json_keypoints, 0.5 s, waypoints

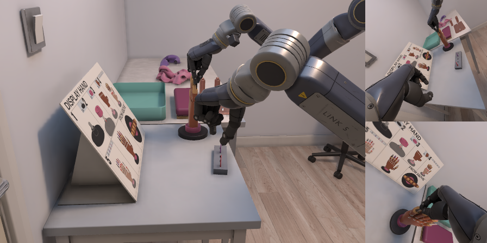R 568 -104 218, 15 -13 -98, 95 29 10, 0, tips 14 45 124, 24 49 125, 6 45 63, -10 43 56, -22 42 51. L 398 302 222, 15 -13 -98, -74 64 -20, 11, tips 15 -28 124, 15 -66 126, 6 -44 74, -10 -40 66, -21 -39 59. Base. Camera 273 883 494, 30 -87 -38, -94 -33 0
{"right": {"points": [550.5, -88.2, 335.5, 558.8, -107.2, 216.9, 577.8, -101.3, 219.0], "thumb": [13.6, 44.7, 124.5], "index": [24.4, 49.2, 125.4], "middle": [6.1, 45.4, 63.2], "ring": [-10.2, 43.3, 56.0], "little": [-22.1, 41.6, 51.0]}, "left": {"points": [379.3, 317.2, 339.3, 386.2, 311.5, 218.7, 409.3, 291.5, 224.9], "thumb": [15.1, -28.3, 123.9], "index": [15.3, -65.5, 125.6], "middle": [6.2, -43.5, 74.1], "ring": [-9.8, -40.1, 66.0], "little": [-21.5, -39.0, 59.3]}, "base": [0.0, 0.0, 0.000]}

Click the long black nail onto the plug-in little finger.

{"right": {"points": [550.4, -88.4, 333.3, 558.2, -107.2, 214.6, 577.5, -101.3, 216.7], "thumb": [15.9, 56.9, 120.8], "index": [18.4, 39.9, 121.5], "middle": [6.1, 45.5, 62.1], "ring": [-10.4, 42.7, 56.2], "little": [-21.6, 41.8, 51.3]}, "left": {"points": [379.4, 317.2, 339.4, 386.3, 311.5, 218.7, 409.3, 291.5, 225.0], "thumb": [15.2, -28.2, 124.0], "index": [15.7, -65.4, 125.5], "middle": [5.7, -43.5, 73.4], "little": [-21.3, -38.9, 59.4]}, "base": [0.1, 0.1, 0.000]}
